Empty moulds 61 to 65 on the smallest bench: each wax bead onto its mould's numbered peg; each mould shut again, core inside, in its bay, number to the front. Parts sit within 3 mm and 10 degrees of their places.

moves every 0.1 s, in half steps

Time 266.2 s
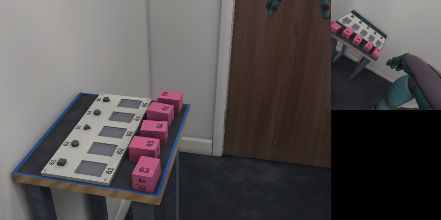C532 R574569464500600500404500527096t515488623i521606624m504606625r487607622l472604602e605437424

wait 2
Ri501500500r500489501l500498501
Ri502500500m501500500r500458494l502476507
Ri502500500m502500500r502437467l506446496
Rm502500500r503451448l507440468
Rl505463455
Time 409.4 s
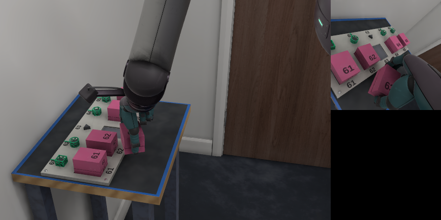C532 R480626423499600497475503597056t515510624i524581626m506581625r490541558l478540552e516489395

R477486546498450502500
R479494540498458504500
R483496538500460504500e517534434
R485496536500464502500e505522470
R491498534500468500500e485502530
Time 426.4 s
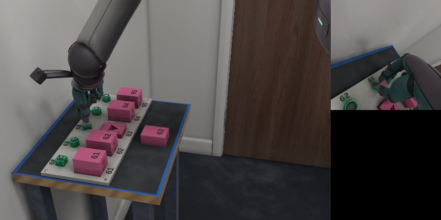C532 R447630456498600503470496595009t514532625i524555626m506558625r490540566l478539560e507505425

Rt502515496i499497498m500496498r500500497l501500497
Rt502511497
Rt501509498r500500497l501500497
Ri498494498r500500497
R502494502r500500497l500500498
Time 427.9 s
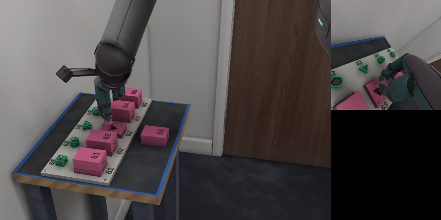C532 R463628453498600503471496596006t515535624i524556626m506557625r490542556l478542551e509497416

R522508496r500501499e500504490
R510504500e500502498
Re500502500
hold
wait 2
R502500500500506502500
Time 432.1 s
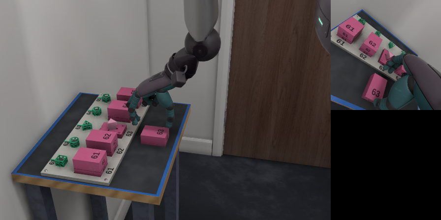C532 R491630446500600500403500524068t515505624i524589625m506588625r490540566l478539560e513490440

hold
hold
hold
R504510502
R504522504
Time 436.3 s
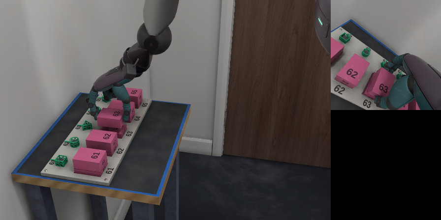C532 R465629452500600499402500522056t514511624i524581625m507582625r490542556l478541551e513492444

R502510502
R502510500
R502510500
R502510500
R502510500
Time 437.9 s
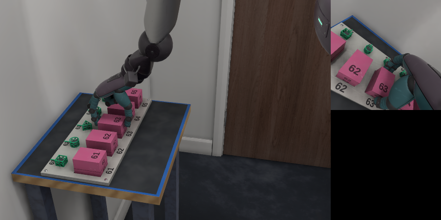C532 R465633452500600499402500522062t514508624i524585625m507585625r490542556l478541551e512496444

R502462500t500494500i500507500m500507500r500500503l500499503
R502446500r500499503l501497504
R502434502i500502500m500502500r500498506l501498505
R510428504r500500504l500499503
R530426515r500500504l500500502
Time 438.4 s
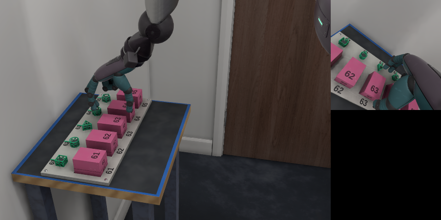C532 R466621452500600499402500522073t514503624i524591625m507591625r490541562l478539556e515485444

R554426527500498500500l500500502
R585426544500496500500r500500502
R609426554500494500500t501501500r500500502l501500502
R625426562500492500500
R629426562500492500500r500499501
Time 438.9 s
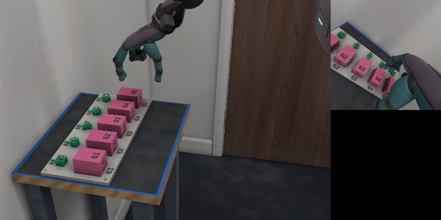C532 R486605463500600500402500518073t515503624i524591625m507591625r490541565l479539559e528468454

R627428560500492500500l500500501
R619432556498492500500
R595448544
R567464531500496498500
R538480517
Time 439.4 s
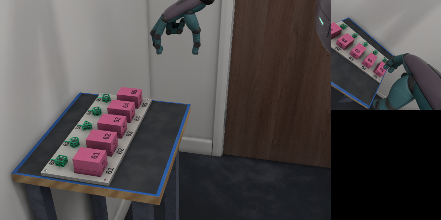C532 R507593473500600500401500514073t515504624i524591625m507591625r490540566l479539560e550456466

hold
hold
hold
hold
hold
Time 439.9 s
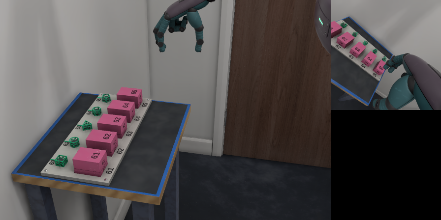C532 R508592473500600500401500514073t515504624i524591625m507591625r490540566l479539560e552454467

hold
hold
hold
hold
hold
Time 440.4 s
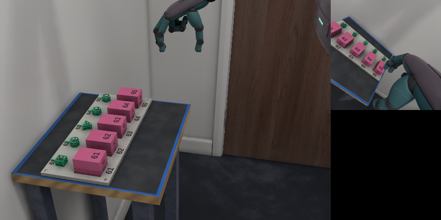C532 R508592473500600500401500514073t515504624i524591625m507591625r490540566l479539560e552454467

done
